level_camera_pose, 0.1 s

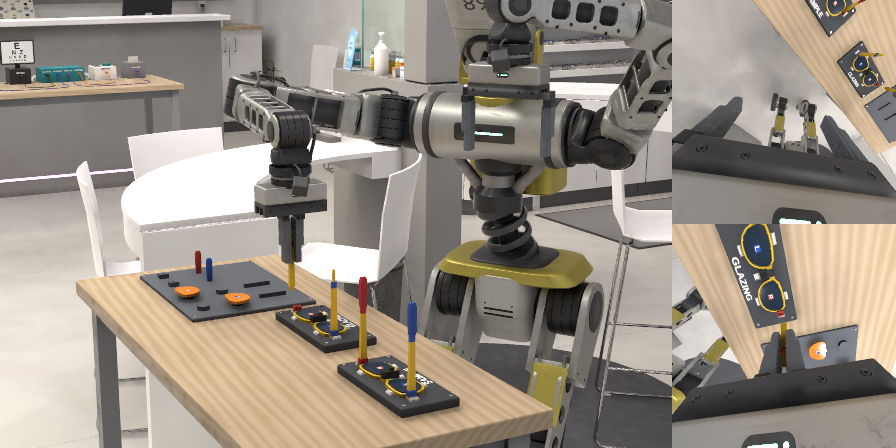R -76 478 1794, 0 100 0, -90 0 -45, 7. L 253 272 1650, 0 100 0, -86 0 50, 110. Camera 583, 0 23 97, 100 0 0
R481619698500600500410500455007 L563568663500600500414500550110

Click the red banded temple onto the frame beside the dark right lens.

R483621697500600500411500455000
